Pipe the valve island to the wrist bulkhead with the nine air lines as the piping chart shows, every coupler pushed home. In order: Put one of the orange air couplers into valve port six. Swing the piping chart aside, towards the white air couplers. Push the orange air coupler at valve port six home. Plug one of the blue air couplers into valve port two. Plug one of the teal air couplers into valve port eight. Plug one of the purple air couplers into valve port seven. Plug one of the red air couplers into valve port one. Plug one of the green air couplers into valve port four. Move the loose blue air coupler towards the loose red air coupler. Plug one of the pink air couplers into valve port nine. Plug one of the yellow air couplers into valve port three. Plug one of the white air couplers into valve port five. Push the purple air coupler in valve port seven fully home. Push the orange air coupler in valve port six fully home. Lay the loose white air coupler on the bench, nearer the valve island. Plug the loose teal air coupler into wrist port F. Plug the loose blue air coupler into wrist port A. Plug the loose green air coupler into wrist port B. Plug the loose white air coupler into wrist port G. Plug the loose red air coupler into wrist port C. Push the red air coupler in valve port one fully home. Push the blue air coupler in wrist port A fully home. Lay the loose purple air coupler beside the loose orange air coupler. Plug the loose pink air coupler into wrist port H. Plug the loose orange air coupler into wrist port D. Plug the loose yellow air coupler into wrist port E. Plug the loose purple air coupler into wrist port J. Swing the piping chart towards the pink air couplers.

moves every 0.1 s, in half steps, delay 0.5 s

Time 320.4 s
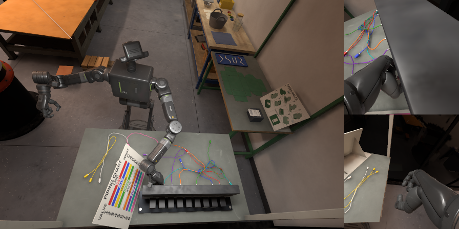C554 R355724387534593490473500404014t518526606i517568608m506544574r490540566l478540559e324737465 L517792303480592466403476494002t519466606i518443608m507455563r490456555l478458550e540734386

hold
hold
L502498497
L502500489502498501500
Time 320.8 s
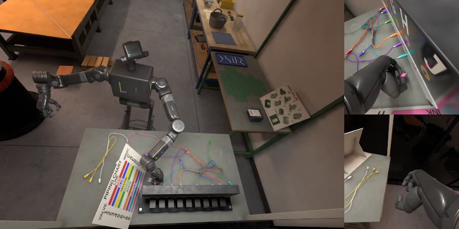C554 R355724388534593490473500404014t518526606i517568608m506544574r490540566l478540559e324737465 L517792309480592466403476494002t519466606i519443608m507455562r490456555l478458550e545734389

L503498485500496500500
L504498483500496500500
L503498485499496502500
L503498485499496502500
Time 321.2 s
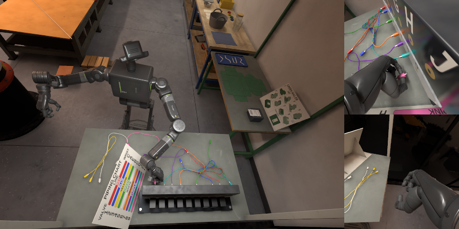C554 R355724388534593490473500404014t518526606i517568608m506544574r490540566l478540559e324737465 L517792310480592466403476494002t519466606i520443608m507455562r490456555l478458550e546734389

L502498487
L503498488
L503498488
L503498488
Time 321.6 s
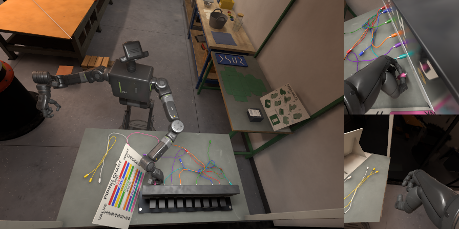C554 R355724387534593490473500404014t518526606i517568608m506544574r490540566l478540559e324737465 L517792307480592466403476491002t519466606i520443608m507455562r490456555l478458550e544734388

L500498488
L502498489
L500496488t501493497i501508495m500500501
L500496488t501492496i501510494
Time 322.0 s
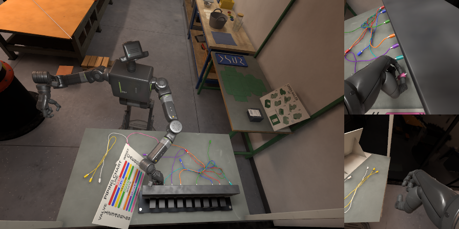C554 R355724387534593490473500404014t518526606i517568608m506544574r490540566l478540559e324737465 L517792304480592465404475490002t519466606i520443608m507455562r490456555l478458550e541733386

L500494488t502490495i501511493
L502494489t503489494i501513491
L505496489t504487493i502514490
L504498491t504486492i502516489
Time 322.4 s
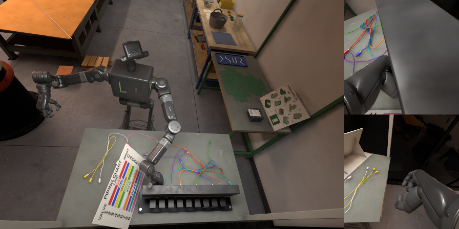C554 R355724388534593490473500404014t518526606i517568608m506544574r490540566l478540559e324737465 L517792302480592465404476490002t518466606i520443608m507455562r490456555l478458550e538733385

L503500492
L501502491i503515490
L501500491
L501498491
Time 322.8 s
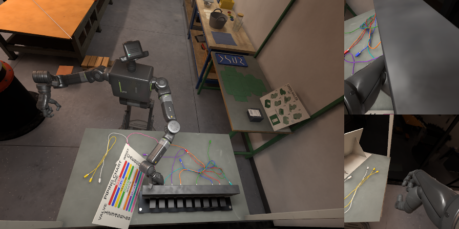C554 R355724388534593490473500404014t518526606i517568608m506544574r490540566l478540559e324737465 L517792301480592465404476490002t517466606i520443608m507455563r490456555l478458550e537733385

hold
hold
L502496487
L503496485
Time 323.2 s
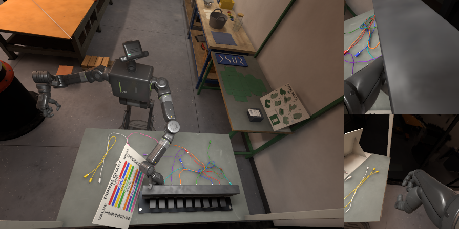C554 R355724388534593490473500404014t518526606i517568608m506544574r490540566l478540559e324737465 L517792301480592465404476490002t517465605i519443608m507455563r490456555l478458550e537733385

L503496485
hold
L502496487
L502496489
L501496498
